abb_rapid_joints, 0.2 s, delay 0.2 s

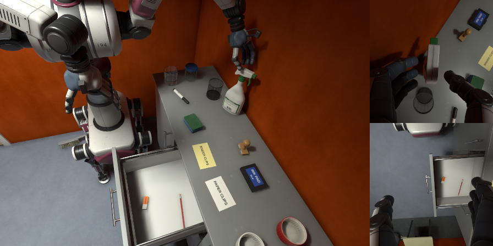R joints 149 2 55 94 146 68 152, 459 28 538, 0 0 -100, 0 100 0, 126, tips 0 -75 145, 23 74 147, 0 74 147, -23 74 147. L joints 156 12 -78 115 74 -49 -6, 322 662 511, 44 24 -87, 48 -88 0, 44, tips 0 31 145, 23 -31 146, 0 -31 146, -23 -31 146. Torso joints 200. Camera 973 129 1026, -58 25 -77, 31 95 8
T_ROB_R: MoveAbsJ [148.8,2.3,54.6,93.9,146.3,67.7,151.7], vmax, fine, tool0;
T_ROB_R: g_MoveTo 126.1;
T_ROB_R: Set_thumb [0.0,-75.3,145.1];
T_ROB_R: Set_index [23.0,73.6,146.7];
T_ROB_R: Set_middle [0.0,73.6,146.7];
T_ROB_R: Set_ring [-23.0,73.6,146.7];
T_ROB_L: MoveAbsJ [156.5,12.1,-77.8,115.1,73.5,-48.7,-6.3], vmax, fine, tool0;
T_ROB_L: g_MoveTo 44.0;
T_ROB_L: Set_thumb [0.0,31.0,144.8];
T_ROB_L: Set_index [23.0,-30.8,146.4];
T_ROB_L: Set_middle [0.0,-30.8,146.4];
T_ROB_L: Set_ring [-23.0,-30.8,146.4];
Set_torso [199.6];

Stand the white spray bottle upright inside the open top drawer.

T_ROB_R: MoveAbsJ [148.7,2.3,54.5,93.8,146.3,67.7,151.7], vmax, fine, tool0;
T_ROB_L: MoveAbsJ [154.2,15.1,-74.5,114.1,77.9,-46.1,-9.0], vmax, fine, tool0;
T_ROB_L: g_MoveTo 43.9;
T_ROB_L: Set_thumb [0.0,32.0,144.8];
T_ROB_L: Set_index [23.0,-29.8,146.4];
T_ROB_L: Set_middle [0.0,-29.8,146.4];
T_ROB_L: Set_ring [-23.0,-29.8,146.4];
